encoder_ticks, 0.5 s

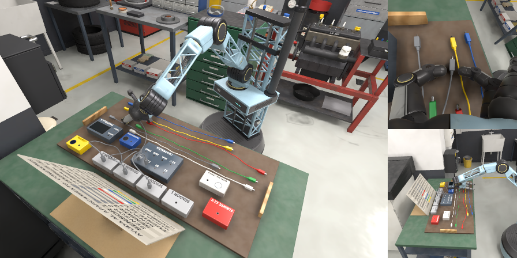R joints -13 43 11 73 -52 85 -158, 841 66 22, 9 -72 -69, -97 -21 10, 23, tips 0 -24 158, 30 124 157, 0 22 160, -30 124 157. Torso joints 241. Base. Camera 1082 889 704, -44 -58 -68, -83 56 5
1898,2533,2168,2880,1457,3010,251,23,0,-24,158,30,124,157,0,22,160,-30,124,157,241,0,0,2048

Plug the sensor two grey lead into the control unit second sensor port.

1899,2535,2168,2878,1458,3010,249,10,0,-19,158,30,125,157,0,14,160,-30,124,157,241,0,0,2048
